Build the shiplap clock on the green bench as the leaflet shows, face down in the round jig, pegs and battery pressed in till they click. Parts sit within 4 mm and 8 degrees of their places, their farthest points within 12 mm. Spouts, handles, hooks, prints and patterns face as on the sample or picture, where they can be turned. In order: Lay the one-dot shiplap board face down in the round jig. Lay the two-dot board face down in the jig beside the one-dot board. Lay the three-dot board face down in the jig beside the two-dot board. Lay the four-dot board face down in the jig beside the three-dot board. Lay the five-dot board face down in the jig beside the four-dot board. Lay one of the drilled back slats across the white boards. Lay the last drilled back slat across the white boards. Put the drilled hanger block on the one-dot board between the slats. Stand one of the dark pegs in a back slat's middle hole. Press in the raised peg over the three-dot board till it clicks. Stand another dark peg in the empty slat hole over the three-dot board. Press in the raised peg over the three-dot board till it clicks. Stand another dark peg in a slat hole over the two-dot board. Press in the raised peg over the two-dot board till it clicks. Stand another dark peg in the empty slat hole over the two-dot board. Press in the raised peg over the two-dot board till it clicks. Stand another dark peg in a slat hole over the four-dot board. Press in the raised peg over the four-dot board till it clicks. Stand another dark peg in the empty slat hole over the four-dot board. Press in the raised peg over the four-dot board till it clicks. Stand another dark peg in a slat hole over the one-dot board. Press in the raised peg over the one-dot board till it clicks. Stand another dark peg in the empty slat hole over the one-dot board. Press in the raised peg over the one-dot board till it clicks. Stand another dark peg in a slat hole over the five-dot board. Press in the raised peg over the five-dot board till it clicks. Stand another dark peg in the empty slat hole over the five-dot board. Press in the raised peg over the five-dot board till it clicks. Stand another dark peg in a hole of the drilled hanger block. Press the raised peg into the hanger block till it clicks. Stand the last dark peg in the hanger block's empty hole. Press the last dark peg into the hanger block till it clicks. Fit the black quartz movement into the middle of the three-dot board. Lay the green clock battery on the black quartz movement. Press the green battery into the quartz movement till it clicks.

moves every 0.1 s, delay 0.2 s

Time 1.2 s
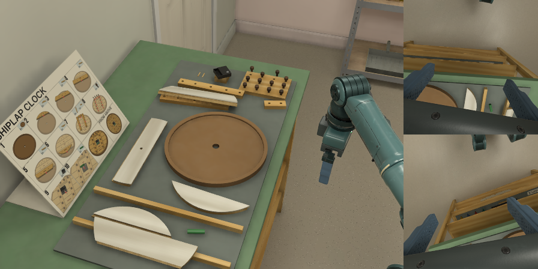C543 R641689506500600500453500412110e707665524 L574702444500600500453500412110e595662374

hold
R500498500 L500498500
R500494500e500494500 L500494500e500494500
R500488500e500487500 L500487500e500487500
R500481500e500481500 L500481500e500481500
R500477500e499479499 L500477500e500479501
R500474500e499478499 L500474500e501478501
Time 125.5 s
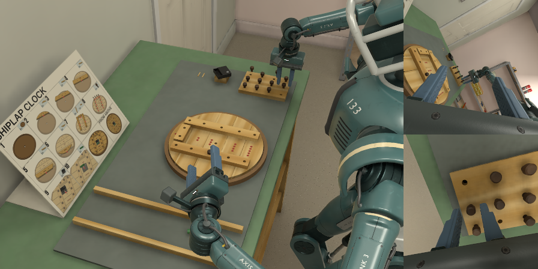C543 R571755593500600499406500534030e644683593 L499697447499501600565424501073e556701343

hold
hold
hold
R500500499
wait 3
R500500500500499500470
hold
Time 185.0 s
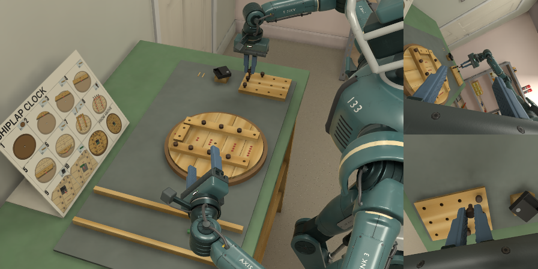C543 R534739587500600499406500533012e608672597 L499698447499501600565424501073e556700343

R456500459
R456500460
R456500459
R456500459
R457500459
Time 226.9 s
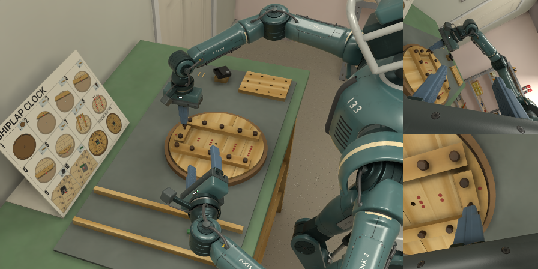C543 R484745533500600499406501533000e552674562 L499698446499501600565424501073e556700343

R500512500
R501514500
R501517500
R501520500
R502522500
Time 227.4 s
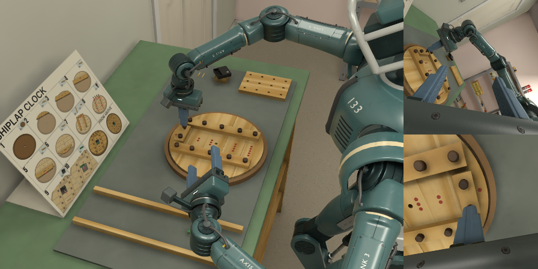C543 R484748533500600499406500533000e551676561 L499697446499501600565424501073e556700343

R502522501
hold
R501515500500500499500
hold
R501515500
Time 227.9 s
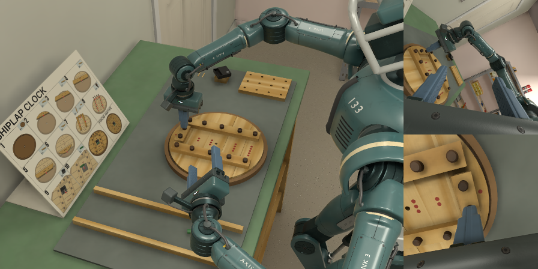C543 R484750533499600500406500533000e551677561 L499697446499500600565424501073e556700343

R501509501
R502497503
R507488514500502499500
R513481531500506500500e518484524
R519483545500511501540
R521490550500515500540
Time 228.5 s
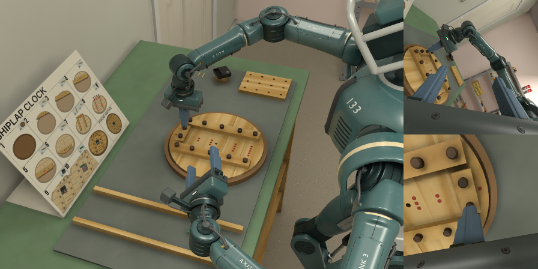C543 R486747537501600500406501535000e555673566 L499698446499501600565424501073e556700343

R521495551500518500540
R521497550500518500540
R521497551500519500540
R522498552500519500540
R521498551500519500500
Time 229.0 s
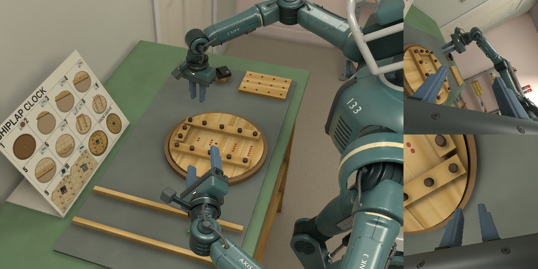C543 R496742561500600500419500558028e567671579 L499698446499501600565424501073e556700343

R521497551500519500500e523497515
R521497551500519500500
R521498550500518500500
R522500550500517499500
R522501551500515499500
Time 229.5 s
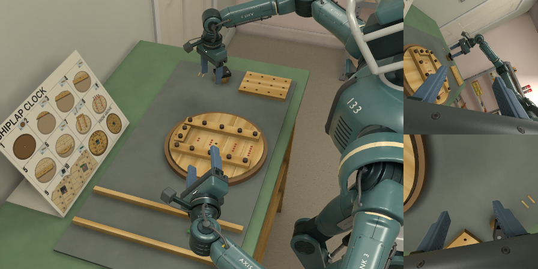C543 R507741588499600499444500583068e581670589 L499698446499501600565424501073e556700343

R518505543500511500500
R512512529
R506512515501501500500
R502507505
hold
